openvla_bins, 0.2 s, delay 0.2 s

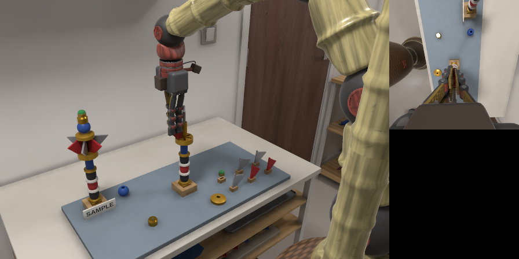R -62 -6 986, 0 89 45, -60 -36 72, 4. Base. Camera 1471, 1 -90 -44

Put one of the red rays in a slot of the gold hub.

128 128 128 128 128 128 0 128 128 128
